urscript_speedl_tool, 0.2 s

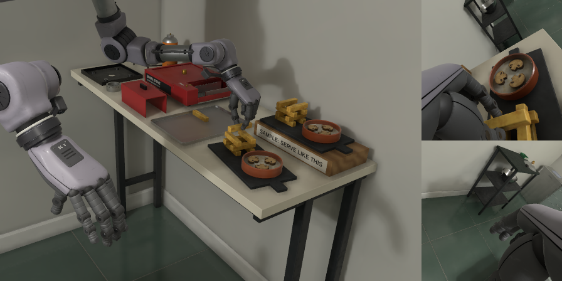R -170 434 594, 0 100 0, 92 0 -40, 96, tips 15 -12 123, 26 105 124, 5 106 125, -16 106 122, -40 102 103. L 122 556 1264, 0 100 1, -77 -1 63, 3, tips 15 -32 124, 21 -58 125, 5 -44 67, -12 -41 60, -27 -38 54. Base. Camera 652, 2 44 90, 100 -5 0

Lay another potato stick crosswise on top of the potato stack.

speedl(in_tool([0.000, 0.000, 0.000, 0.00, 0.00, 0.00]), a=5) # right
rq_move(0) # right
set_thumb([0.000, 0.000, 0.000]) # right
set_index([0.000, 0.000, 0.000]) # right
set_middle([0.000, 0.000, 0.000]) # right
set_ring([0.000, 0.000, 0.000]) # right
set_little([0.000, 0.000, 0.000]) # right
speedl(in_tool([0.018, -0.063, 0.074, 0.02, -0.03, 0.41]), a=5) # left
rq_move(255) # left
set_thumb([0.000, 0.000, 0.000]) # left
set_index([0.000, 0.000, 0.000]) # left
set_middle([0.000, 0.000, 0.000]) # left
set_ring([0.000, 0.000, 0.000]) # left
set_little([0.000, 0.000, 0.000]) # left
set_base([0.000, 0.000, 0.00])
